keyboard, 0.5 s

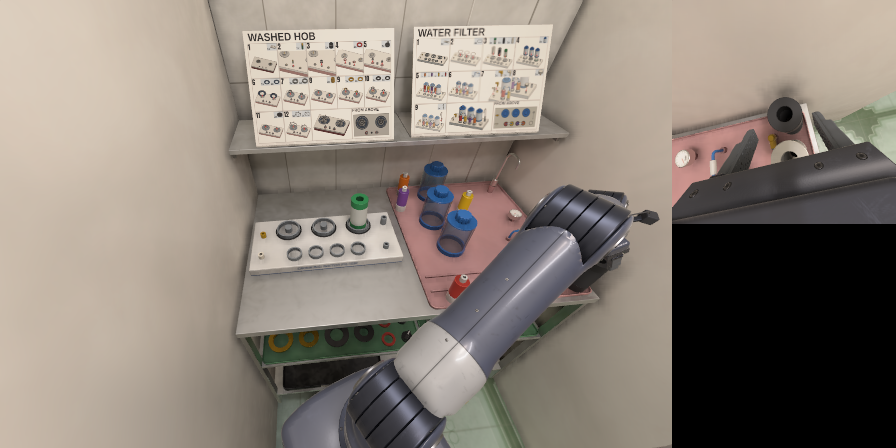R 715 576 472, 57 82 8, 14 0 -99, 80. Base. Camera 738, 0 70 71, 100 0 0

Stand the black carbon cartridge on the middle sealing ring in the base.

> d27 f38 w2
